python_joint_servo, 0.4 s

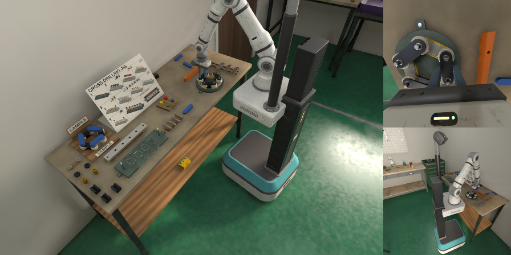R joints -17 31 124 0 24 -80, 471 123 52, 1 0 -100, 99 13 1, 29. Torso joints 540. Base. Camera -546 1135 1136, 51 -43 -75, -71 -70 -8
arm.servo_j([-0.292, 0.535, 2.172, -0.008, 0.426, -1.401])
arm.gripper.move(0.029)
torso.move(0.540)
base.move(0.000, 0.000, 0.000)

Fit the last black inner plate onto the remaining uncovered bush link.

arm.servo_j([-0.292, 0.535, 2.172, -0.008, 0.426, -1.400])
arm.gripper.move(0.039)
